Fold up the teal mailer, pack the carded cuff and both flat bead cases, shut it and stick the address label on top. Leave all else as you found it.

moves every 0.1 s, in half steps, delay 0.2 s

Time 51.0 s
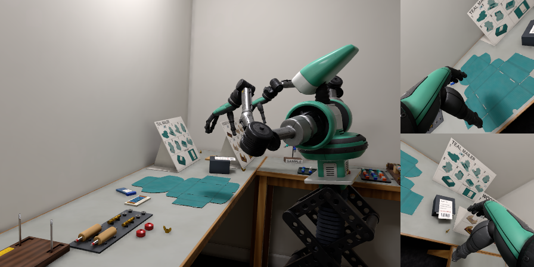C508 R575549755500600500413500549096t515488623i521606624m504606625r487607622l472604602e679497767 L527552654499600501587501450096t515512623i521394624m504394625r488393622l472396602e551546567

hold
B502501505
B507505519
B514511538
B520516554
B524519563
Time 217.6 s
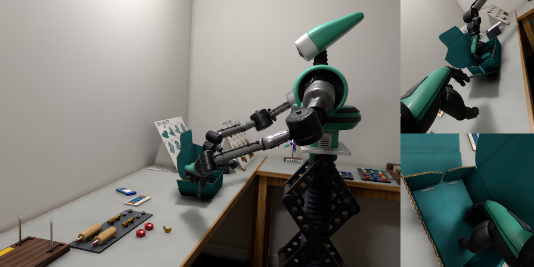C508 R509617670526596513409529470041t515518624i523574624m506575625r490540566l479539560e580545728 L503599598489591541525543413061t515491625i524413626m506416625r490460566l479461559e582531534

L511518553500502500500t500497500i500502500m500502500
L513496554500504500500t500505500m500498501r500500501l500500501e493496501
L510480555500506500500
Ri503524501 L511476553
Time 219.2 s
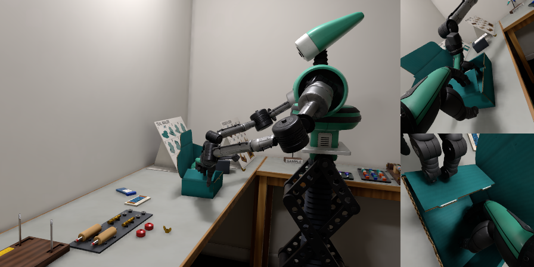C508 R509617670526596513409529470041t515518624i523573625m506575625r490540566l479539560e580545727 L513600638498592539505539408057t515490624i524419625m506417626r490460566l478461560e570539546

L482534507459514499500i499501500
L483528499462510501500
L488518497476504500500
L493508497
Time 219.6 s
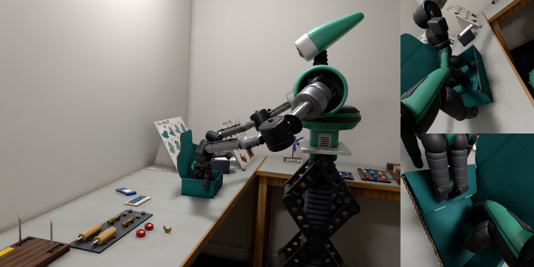C508 R509617670526596513409529470041t515518624i524574625m506575625r490540566l479539560e580545728 L510606641501599515495515401059t515490624i524416625m506416625r490460566l478461560e562538554

Lm500502500
hold
Lm500503500
L496504500500500500500t500497500i500503500m500501500
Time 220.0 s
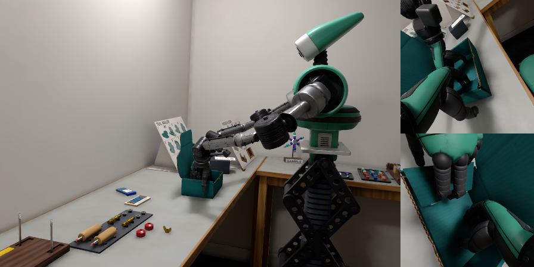C508 R509617670526596513409529470041t515518624i524574624m506575625r490540566l479539560e580545728 L510608640501600508494508400059t515490624i523416626m506414625r490460566l478461560e561538555

Ri503524500 L496506505501504503500t500495500i500505500
L495508511504506506500t500495500m499500500
L496508509510506507500t500496500i500499500m500499500
Ri503524501 L494508504517506510500t500496500m500499500
L494506499524506511500
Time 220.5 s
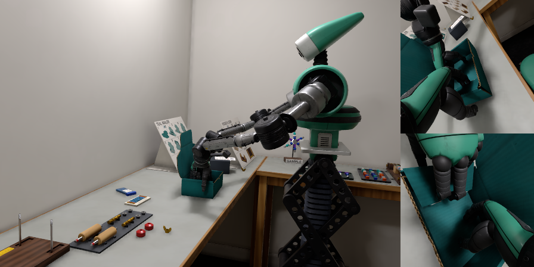C508 R509617670526596513409529470041t515518624i524574624m506575625r490540566l479539560e580545728 L510608641498599510491510401052t515485624i523420625m506415625r490460566l478461560e561539555

Rm501501500 L494508499527506512500t500497500
L494508499526504510500t499497500
L494508499522502505500t499497500
L494506499515500500500t500497500
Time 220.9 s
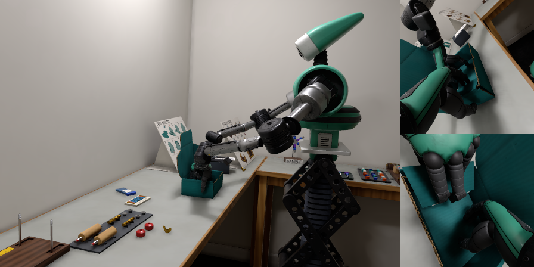C508 R509617670526596513409529470041t515518624i523574624m506575625r490540566l479539560e580545728 L509609642491596527486526404051t516481624i524417625m506414625r490460566l478461560e566543553

L494504499509500500500t500497500
Ri503523501
Rm499500500 L496504500t500496499i500503500m500503500l501500499
Lt500495499i500504500m500504500r500500498l501500498
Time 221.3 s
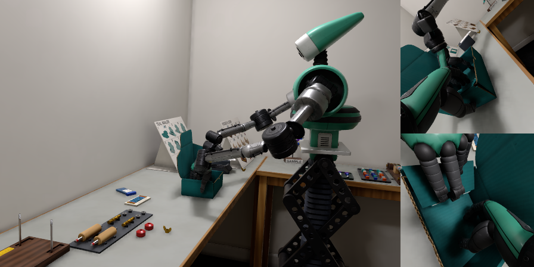C508 R509617670526596513409529470042t515518624i523574625m507576625r490540566l479539560e580545728 L509609642490593536485535407048t515479624i524416626m506414625r490460566l478461560e568545553

Li500505500
Ri503524501 L496502498498500499500t500495499m500503499r500500498l500500498
L496502498496500500500r500500498
L495502498494500499500t501495499
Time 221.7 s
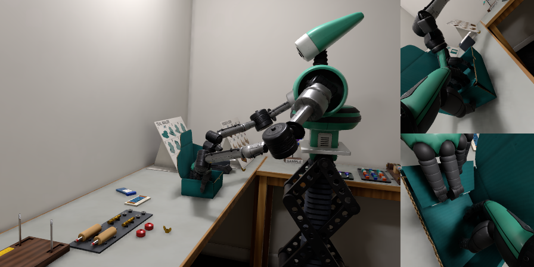C508 R509617670526596513409529470041t515518624i523573625m506576625r490540566l479539560e580545728 L509609642490593536485535407045t515477624i524417626m506417625r490460564l479461558e568545553

L495504498491500500500i499505499m500501500
L495504498489500500500e488484497
Ri503525500 L495504498488500501500
L495504496488500501500i500505500m500502500
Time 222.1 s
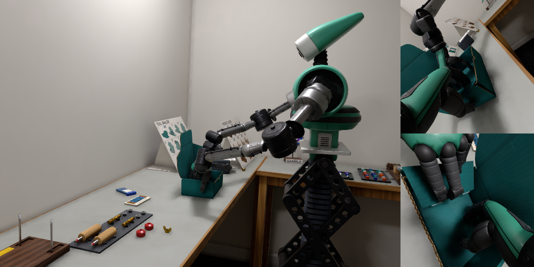C508 R509617670526596512409529470042t515518624i523573625m506576625r490540566l479539560e580545728 L509609642489594532485530406043t515476624i524417625m506418625r490460563l479461557e566543553

L495506496490500502500m500503500
Ri503525500 L494506495491500500500t500498500i500506500
Ri503526500 L494508495489500500500
hold
